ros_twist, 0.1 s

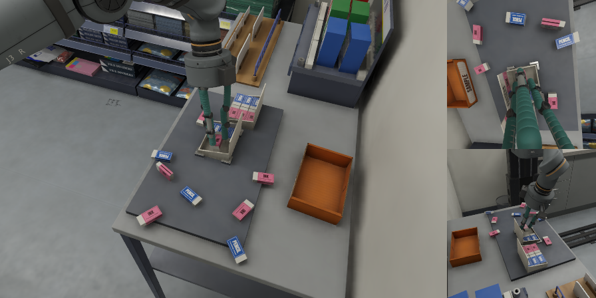R 590 -243 918, -29 -21 -93, -49 87 -5, 29. Camera 122 -396 1483, 60 17 -78, 31 -95 4

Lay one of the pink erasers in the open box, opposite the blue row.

twist: {linear: {x: 0.000, y: -0.001, z: 0.000}, angular: {x: 0.00, y: 0.00, z: 0.00}}
gripper: {position: 0.026}
